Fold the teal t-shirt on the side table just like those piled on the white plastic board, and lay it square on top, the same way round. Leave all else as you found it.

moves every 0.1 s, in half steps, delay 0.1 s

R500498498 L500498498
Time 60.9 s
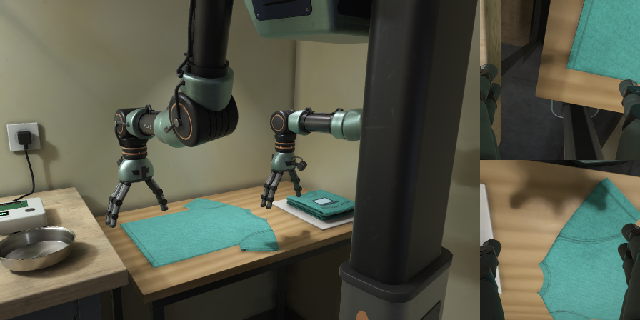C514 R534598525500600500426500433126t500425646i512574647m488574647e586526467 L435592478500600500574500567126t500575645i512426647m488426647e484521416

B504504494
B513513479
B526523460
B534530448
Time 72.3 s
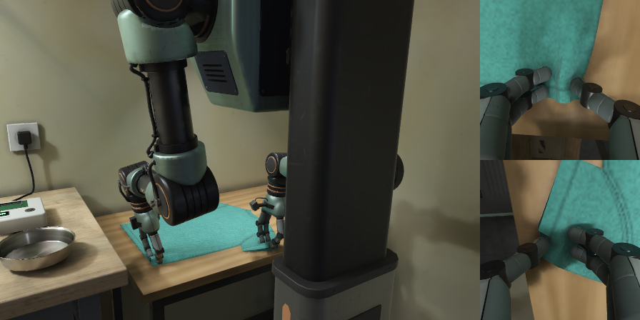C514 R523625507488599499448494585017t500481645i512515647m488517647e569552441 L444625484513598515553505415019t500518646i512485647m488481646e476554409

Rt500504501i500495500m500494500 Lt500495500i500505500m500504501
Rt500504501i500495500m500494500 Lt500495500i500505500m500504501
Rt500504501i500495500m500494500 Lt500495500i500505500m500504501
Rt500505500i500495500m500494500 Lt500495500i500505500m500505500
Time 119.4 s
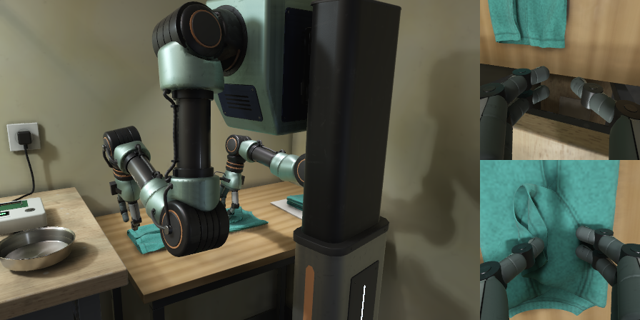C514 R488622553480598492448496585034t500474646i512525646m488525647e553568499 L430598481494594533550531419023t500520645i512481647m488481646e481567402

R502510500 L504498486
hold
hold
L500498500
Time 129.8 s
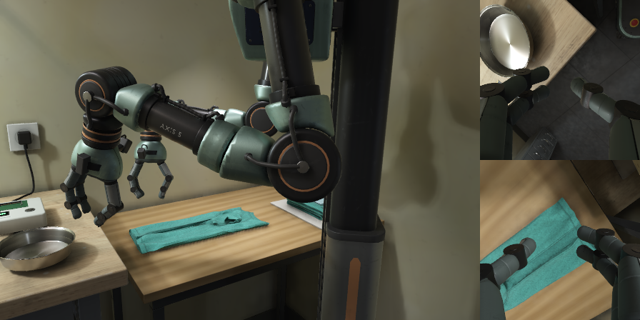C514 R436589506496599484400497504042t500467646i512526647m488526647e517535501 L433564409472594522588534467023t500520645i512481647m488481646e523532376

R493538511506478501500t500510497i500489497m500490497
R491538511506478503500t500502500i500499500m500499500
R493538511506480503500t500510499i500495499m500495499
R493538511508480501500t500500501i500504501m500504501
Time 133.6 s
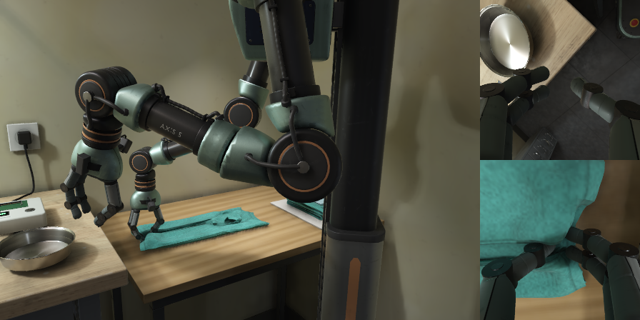C514 R430625515498600499413498451008t500487646i512512647m488512647e503532507 L433564409472594522588534467023t500520645i512481647m488481646e523532376

R514506504t500506500i500495500m500495500
R514506504t500506499i500495500m500495500
R512506503t500507499i500495500m500499500
Rt500507499i500494500
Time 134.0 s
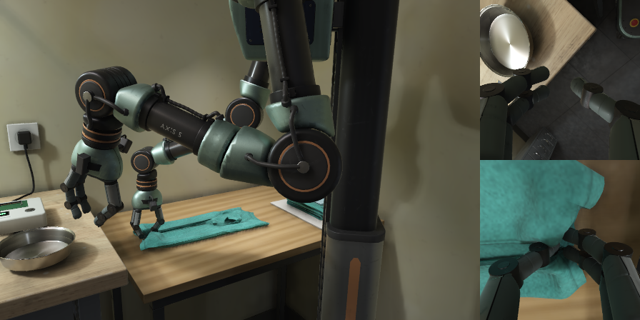C514 R431625516498600499413497451001t500492646i512508647m488510647e504532508 L433564409472594522588534467023t500520645i512481647m488481646e523532376

hold
Rt500506497i500495498m500495498
Rt500518490i500486493m500486494
Rt500527483i500478488m500478490
Rt500529480i500476486m500476488
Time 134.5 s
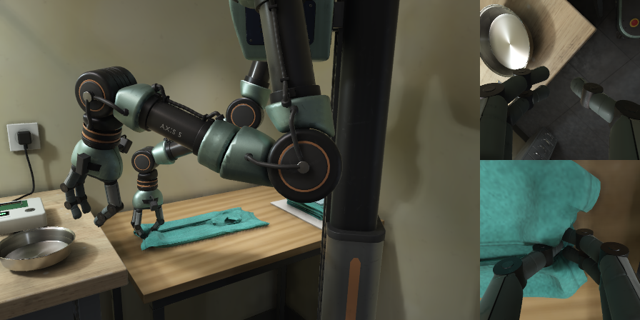C514 R432625516498600499413498451000t500495646i512507647m488509646e504532508 L433564409472594522588534467023t500520645i512481647m488481646e523532376

Rt500528481i500476487
Ri500477488
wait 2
R506498501m500478489
R506490501500500498500
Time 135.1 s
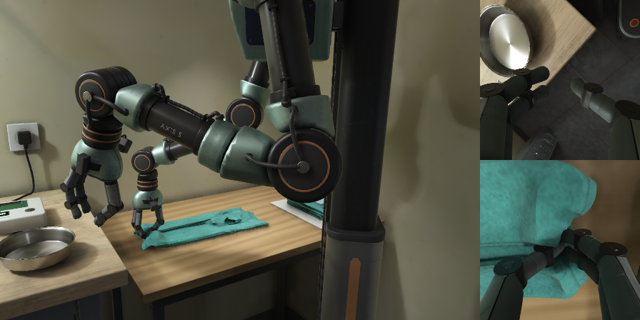C514 R432625516498600499413498451000t500496645i512505646m488508646e504532508 L433564409472594522588534467023t500520645i512481647m488481646e523532376

R506478501
R506468501498500502500
R508460501497500506500
R510454503497500508500
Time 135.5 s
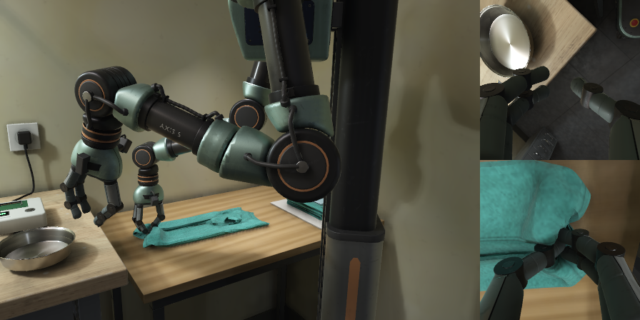C514 R433619516497600498413496451000t500497645i512502646m488508646e509534507 L433564409472594522588534467023t500520645i512481647m488481646e523532375

R513448508497500508500
R519444510495500507500
R525442513495500507500
R528442515495500507500
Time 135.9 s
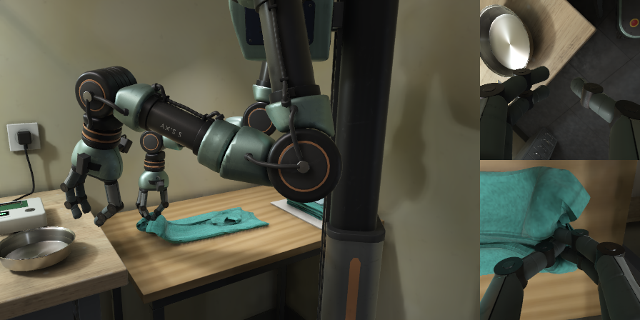C514 R436608518491600495413490451000t500497645i512502646m488508646e518535508 L433564409472594522588534467023t500520645i512481647m488481646e523532375

R534440520495500509500
R542440523495500509500
R547446526495500509500
R553448528493500509500
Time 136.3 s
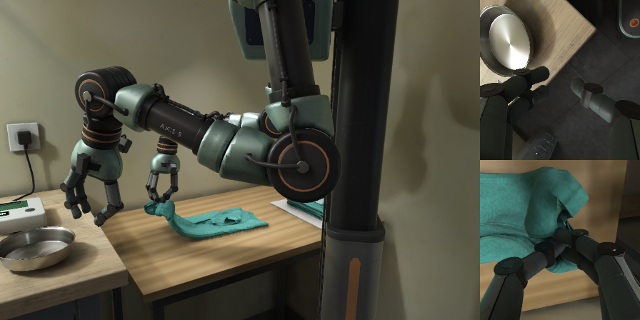C514 R444596523485599492414483451000t500497645i512502646m488508646e531535514 L433564409472594522588534467023t500520645i512481647m488481646e523532375

R557456533493500509500
R561460533495500509500
R562466535495500509500
R565472534495500509500
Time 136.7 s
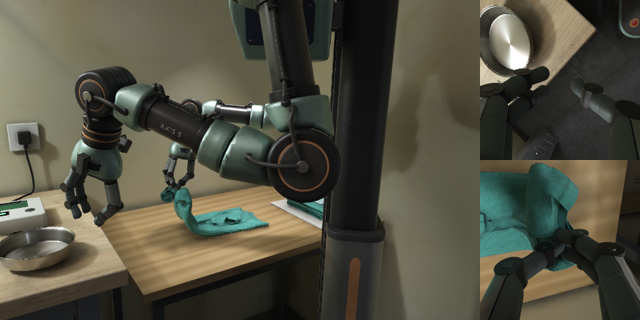C514 R455588529478597488416475452000t500497645i512502646m488508646e547530530 L433564409472594522588534467023t500520645i512481647m488481646e523532375

R568478536493500509500
R565484534493500509500
R542490523
hold
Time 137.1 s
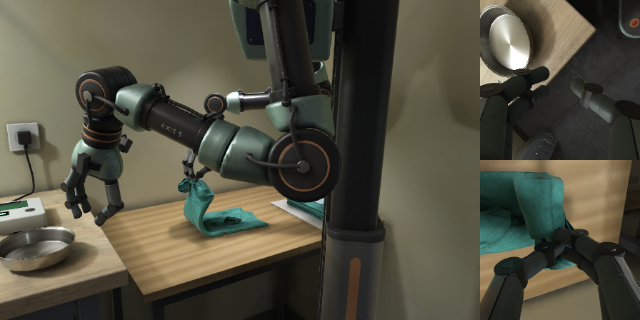C514 R467585536473595484417469453000t500497645i512501646m488508646e559518548 L434564409472594522588534467023t500520645i512481647m488481646e523532375

R500498498500500502500
hold
hold
hold
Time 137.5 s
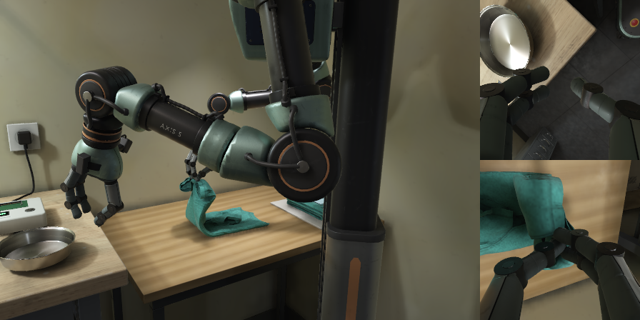C514 R467585536472595484418468453000t500497645i512501646m488508646e561514551 L433564409472594522588534467023t500520645i512481647m488481646e523532376

hold
hold
hold
hold
hold
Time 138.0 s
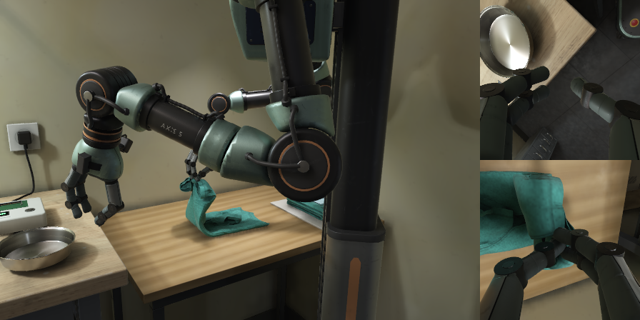C514 R467585536472595484418468453000t500497645i512501646m488508646e561514551 L433564409472594522588534467023t500520645i512481647m488481646e523532376

R528500515497500506500
R557502531492500513500
R574506539490500517500
R572510538490500519500
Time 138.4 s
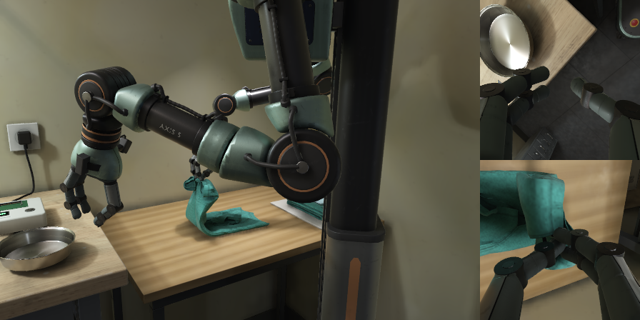C514 R474585540467592481420462454000t500497645i512501646m488508646e566497566 L433564409472594522588534467023t500520645i512481647m488481646e523532375

R567518534490500517500
R559520529490500517500
R544518521492500513500
R532516516495500511500i500482489
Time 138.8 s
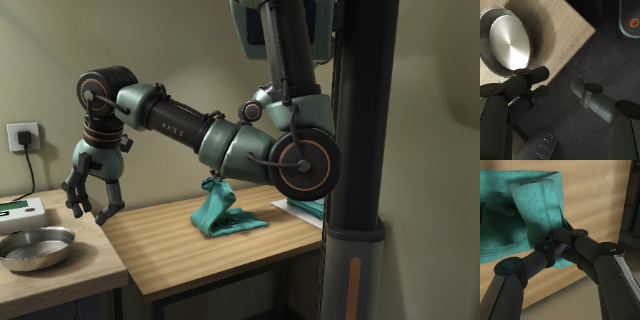C514 R487589547457586474425450458000t500498644i512499644m488508646e565480576 L434564409472594522588534466023t500520645i512481647m488481646e523532376

R525516513497500510500
R527518513497500508500
R525518513497500508500
R525520513495500507500
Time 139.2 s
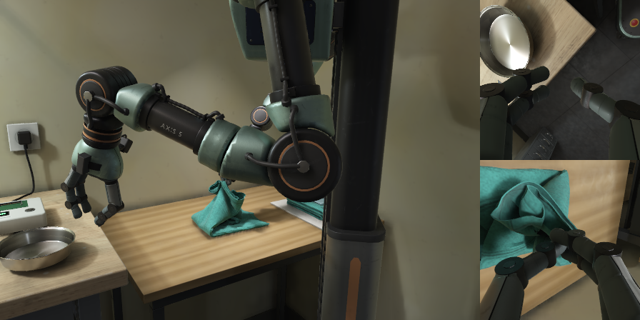C514 R491592549452583472428444459000t500499644i512498644m488508646e568481574 L434564409472594522588534467023t500520645i512481647m488481646e523532375

R525522513495500509500
R523522511495500509500
R525528513495500509500
R530540516494498513500
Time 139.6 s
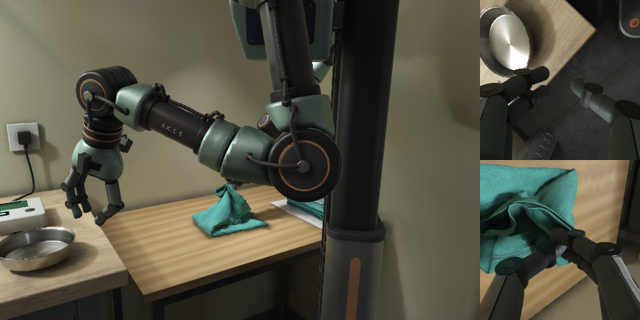C514 R496597552447579470431439461000t500499644i512498644m488508646e572485569 L434564409472594522588534467023t500520645i512481647m488481646e523532376

R530548516492498515500
R527548511492500515500t500525483
R519546508494500513500
R515548508494500513500
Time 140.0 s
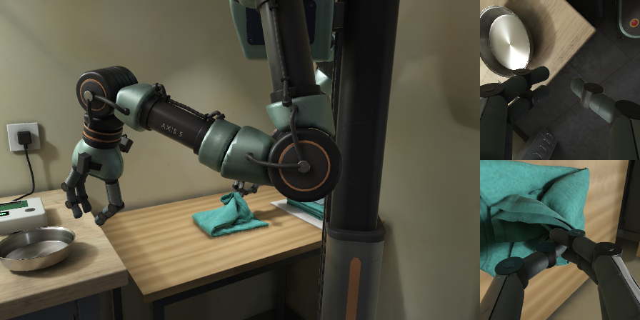C514 R502606556440572465437430465000t500499644i512498644m488508646e575496559 L434564409472594522588534467023t500520645i512481647m488481646e523532376

R511544505495500511500
R508538503495500509500
R506532501495500507500
R502528500495500507500
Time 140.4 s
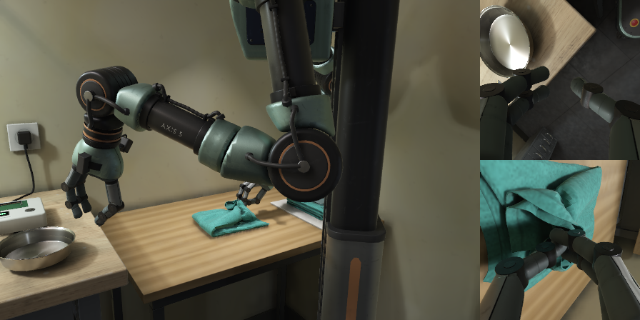C514 R504616557433564462445423468000t500499644i512498644m488508646e569510550 L434564409472594522588534467023t500520645i512481647m488481646e523532376

R500518498
hold
hold
R502498500
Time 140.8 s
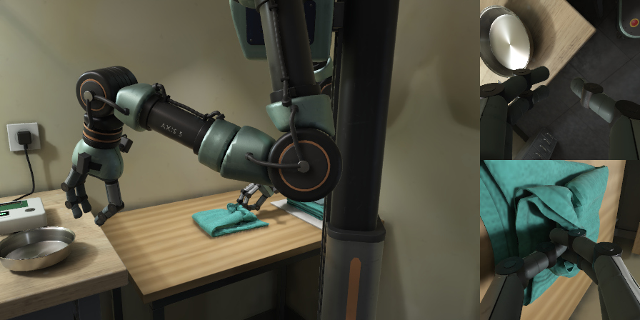C514 R504619557431561461447421470000t500499644i512498644m488508646e566513548 L434564409472594522588534467023t500520645i512481647m488481646e523532376

hold
hold
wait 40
R502494500502500496500t500521486i500489493m500481491
R502490498505500493500t500505494i500502498m500493496
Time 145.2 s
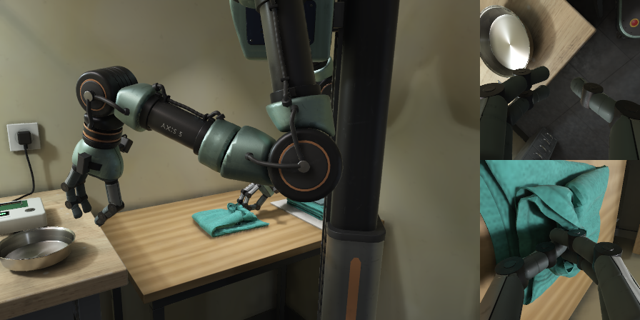C514 R504619557432562461446421470000t500499644i512498644m488508646e566513548 L434564409472594522588534467023t500520645i512481647m488481646e523532376

R502490498508500487500t500488500i500515502m500505500
R504496500510500481500t500483502i500518503m500509501
R504500500513500475500t500482503m500511501
R506502501515500474500t500490502m500507501
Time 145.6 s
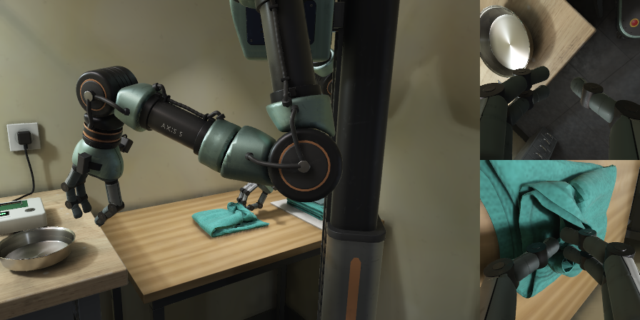C514 R505618557441573466436432464013t500484645i512514646m488515646e571507551 L434564409472594522588534467023t500520645i512481647m488481646e523532376

R506502503518500470500t500497500m500503500
R507504505518500470500t500501500i500501500
R507504505518500470500
R511506505516500470500
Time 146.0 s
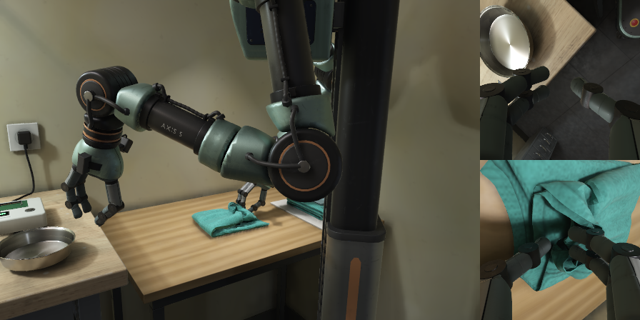C514 R507619558455586474426449457019t500481645i512517647m488517646e573504553 L434564409472594522588534467023t500520645i512481647m488481646e523532376

R513506508516500470500
R515506510518500470500
R517504510517500472500
R517504510515500474500
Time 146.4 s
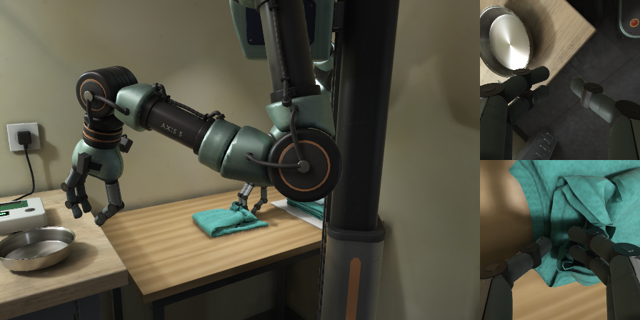C514 R510621560474596485417470452018t500482645i512517647m488517646e573503554 L434564409472594522588534467023t500520645i512481647m488481646e523532376

R519504512512500479500m500499500
R521502512510500483500
R521502510508500487500
R521500510505500489500
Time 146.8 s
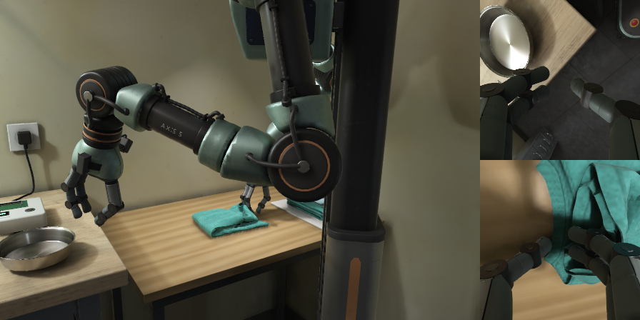C514 R515622563489599494414487451018t500482645i512517647m488517646e572505553 L434564409472594522588534467023t500520645i512481647m488481646e523532376

R521500510505500493500
R521500512505500494500
R521498510502500496500
R519492510
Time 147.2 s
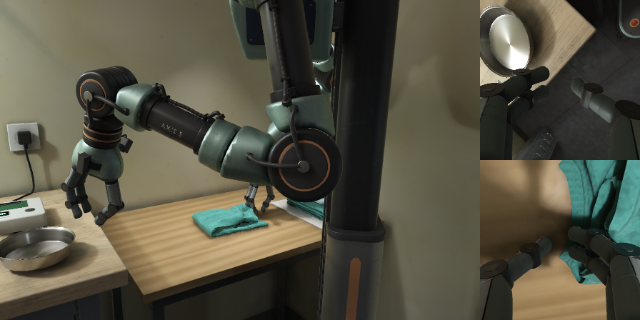C514 R519622566493600496413493450018t500482645i512517647m488517646e573504554 L434564409472594522588534467023t500520645i512481647m488481646e523532376

R515482508
R509472505
R504456500500500498500
R494438497502500498500
